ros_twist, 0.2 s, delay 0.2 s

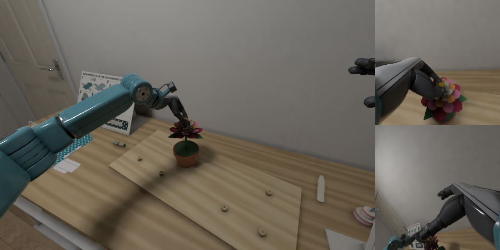R 502 -211 457, 26 97 -3, 94 -24 23, 96, tips 15 -12 123, 21 106 124, 4 106 125. L 688 148 230, 9 -57 -82, -99 -17 1, 6, tips 15 -31 124, 16 -59 126, 7 -45 63. Base. Camera 168 20 549, 82 19 -54, 22 -97 0

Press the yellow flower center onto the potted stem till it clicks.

right_twist: {linear: {x: 0.000, y: 0.000, z: 0.000}, angular: {x: 0.00, y: 0.00, z: 0.00}}
right_gripper: {position: 0.096}
right_thumb: {thumb_x: 0.000, thumb_y: 0.000, thumb_z: 0.000}
right_index: {index_x: 0.000, index_y: 0.000, index_z: 0.000}
right_middle: {middle_x: 0.000, middle_y: 0.000, middle_z: 0.000}
left_twist: {linear: {x: 0.000, y: 0.000, z: -0.011}, angular: {x: 0.00, y: 0.00, z: 0.00}}
left_gripper: {position: 0.000}
left_thumb: {thumb_x: 0.000, thumb_y: 0.000, thumb_z: 0.000}
left_index: {index_x: 0.000, index_y: 0.000, index_z: 0.000}
left_middle: {middle_x: 0.000, middle_y: 0.000, middle_z: 0.000}
cmd_vel: {linear: {x: 0.000, y: 0.000}, angular: {z: 0.00}}
